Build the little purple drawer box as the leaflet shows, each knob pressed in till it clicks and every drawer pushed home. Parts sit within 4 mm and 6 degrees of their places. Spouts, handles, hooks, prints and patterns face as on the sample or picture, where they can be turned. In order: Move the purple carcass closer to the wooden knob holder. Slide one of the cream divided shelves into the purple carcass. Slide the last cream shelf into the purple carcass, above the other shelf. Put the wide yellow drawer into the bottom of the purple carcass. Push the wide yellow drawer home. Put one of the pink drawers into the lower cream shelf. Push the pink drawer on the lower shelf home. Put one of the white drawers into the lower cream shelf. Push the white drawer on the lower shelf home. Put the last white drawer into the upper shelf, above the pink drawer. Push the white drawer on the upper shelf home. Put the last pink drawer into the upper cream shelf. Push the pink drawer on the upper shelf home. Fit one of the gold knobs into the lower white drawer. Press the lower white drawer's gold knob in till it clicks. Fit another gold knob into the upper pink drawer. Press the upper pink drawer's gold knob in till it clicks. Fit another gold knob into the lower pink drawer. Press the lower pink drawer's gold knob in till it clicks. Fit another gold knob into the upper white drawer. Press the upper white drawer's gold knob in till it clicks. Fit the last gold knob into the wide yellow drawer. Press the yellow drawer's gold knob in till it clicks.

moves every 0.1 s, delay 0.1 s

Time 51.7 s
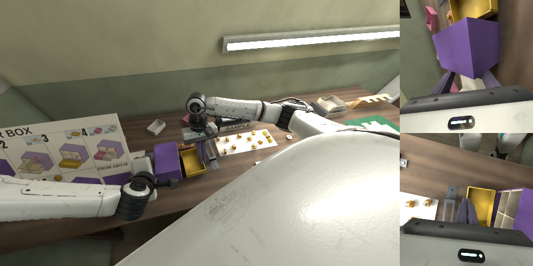C550 R505637320508596473404500471001e574575325 L455631316484570570516572432070e407539255

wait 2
R499501500
R497501500
R494501500
R493500499
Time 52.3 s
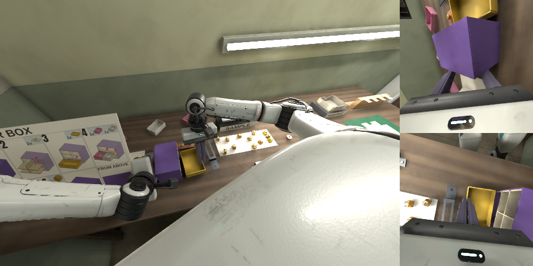C550 R504638320508596473404500471001e572575325 L455631316484570570516572432070e407539255

R494500499
R495500499
R495500501
R495500502
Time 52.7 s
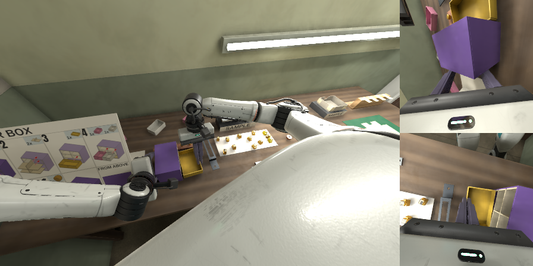C550 R502638320508596473404500471001e570576326 L455631316484570570516572432070e407539255

R494500502 L500501500
R494500500500501500500
R494499498 L500501500
R494499496500502500500 L500501500
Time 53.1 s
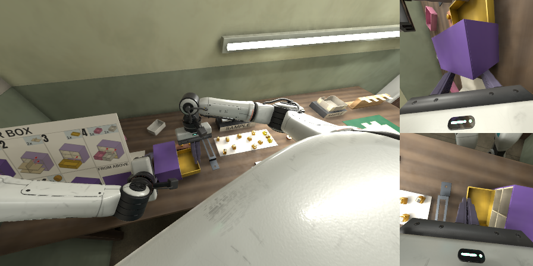C550 R499638320508596473404500472001e568576326 L455631316484569570516572432070e407539255

R493500495500503500500
R493500494500502501500 L501501500
R495500496500501501500
hold
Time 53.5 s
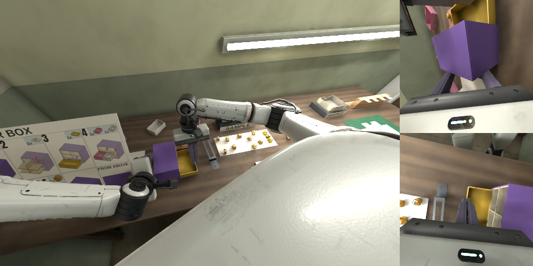C550 R497638319507596473403500475001e566577326 L454631316484570570516572432070e407539254

hold
R499500499
hold
R497500497499501500500 L501501500
R493501495499502500500 L501502500
R486501494
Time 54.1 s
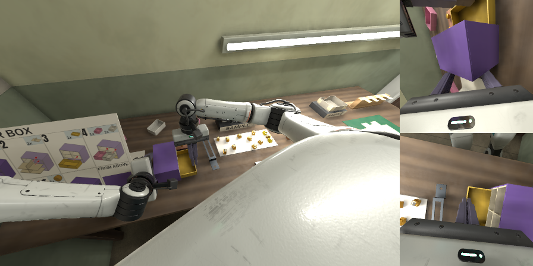C550 R496637318507596473403500477001e565577326 L454631316484570570516572432070e407539254

R481500494500501501500 L502502501
R482500495
R487501496500500501511
R493501497
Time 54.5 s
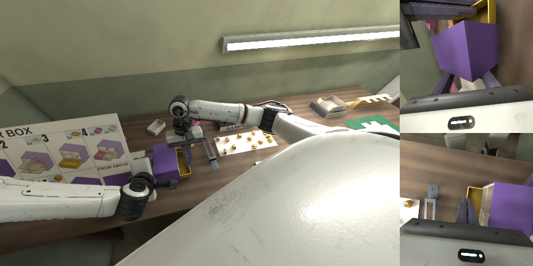C550 R490637316507596473402500478001e559578326 L454632316484569570516572432070e407539255

hold
L502501500
hold
hold
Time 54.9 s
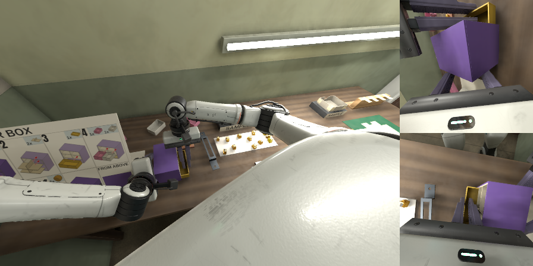C550 R488638316506596473402500478012e559578326 L455632316484570570516572432070e407540255

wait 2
R500496500
R500491501
R502485502499500502500
R505483503498500504500
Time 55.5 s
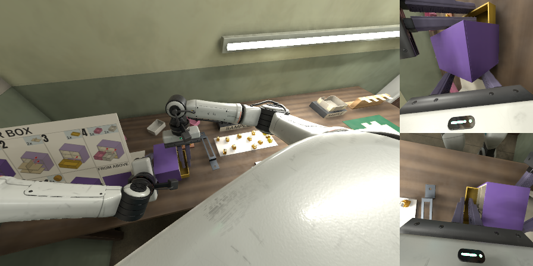C550 R488635316505596472402499478012e560577326 L455632316484570570516572432070e407540255

R509490506497500509500
R513499509497500514500
R515505510497500515500
R513508508497500513500
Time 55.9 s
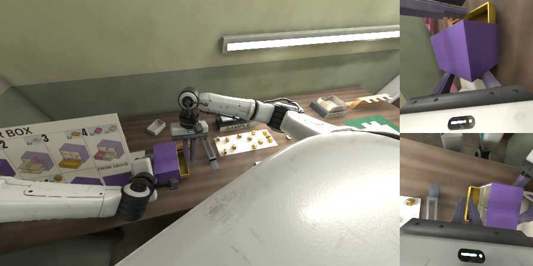C550 R493632319490595469404483478012e575576324 L455632316484570570516572432070e407540255

R504514504498500507500
R495518500499500502500
R485513497
R479504495
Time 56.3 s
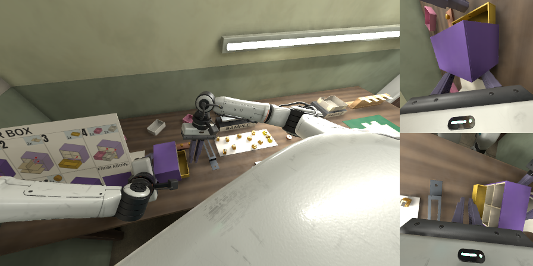C550 R494638320481592466406473479012e577578322 L455632316484570570516572432070e407540255

R478500495
R480500495
R483500495
R486499496
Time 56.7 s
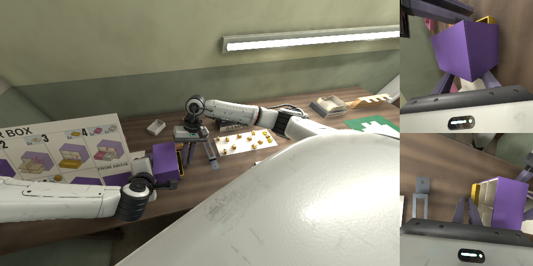C550 R486639319482593467406474479012e570580323 L454632316484570570516572432070e407539254

R490499497
R493500498
R495500498
hold
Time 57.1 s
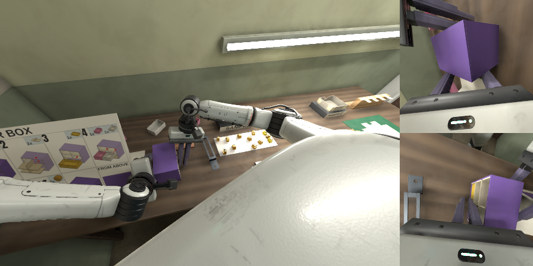C550 R482638318482593467406474479011e567580324 L454632316483569570516572432070e407539254

hold
R502498499
R509496502
R518492509501502500500
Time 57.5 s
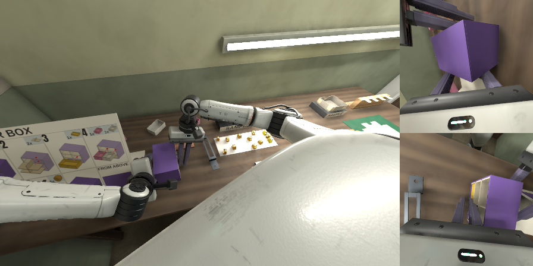C550 R484638318482592467406474479012e570580323 L455632316484570570516572432070e407540255

R522489518502505497500
R513491533505510493500 L500499500
R500493548508515490500
R495493553510518488500 L500498500
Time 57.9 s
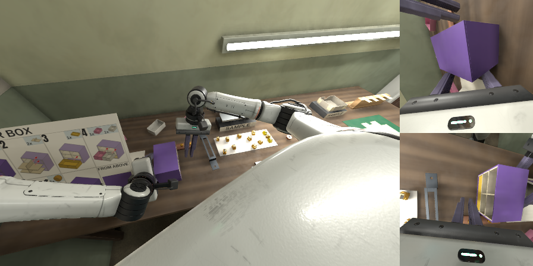C550 R489634333486596476402484492012e570575326 L455632316484570570516572432070e407540255

R494493553511518489512 L500498500
R494493554511518490500 L500498500
R494493554512519490500 L500498500
R494493554513519491500
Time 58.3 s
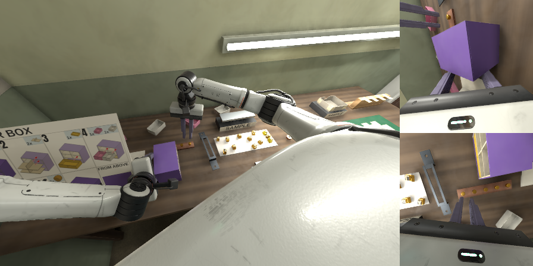C550 R487630356498600494402499519024e557570330 L455631316484570570516572432070e407539255

R494492554514518492500
R494492554514518493500
R494493553514519494500
R494497550514517495500
